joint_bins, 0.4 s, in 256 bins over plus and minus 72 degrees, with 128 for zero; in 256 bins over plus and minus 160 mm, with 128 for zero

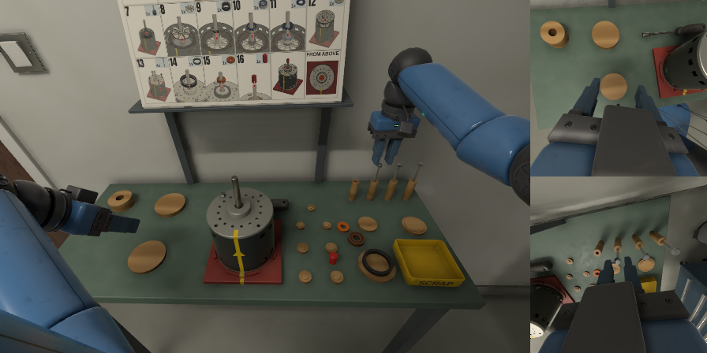R joints -5 31 70 0 -101 10, 616 -171 928, 0 0 -100, -8 -100 0, 22. L joints 47 4 103 33 -94 -64, 454 445 936, 53 -22 -82, -39 -92 0, 66. Torso joints 754. Base. Camera 105 140 1314, 77 -1 -64, -5 -100 -5

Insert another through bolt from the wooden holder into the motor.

128 128 125 128 131 128 59 128 128 128 128 128 128 178 128 128 128 128
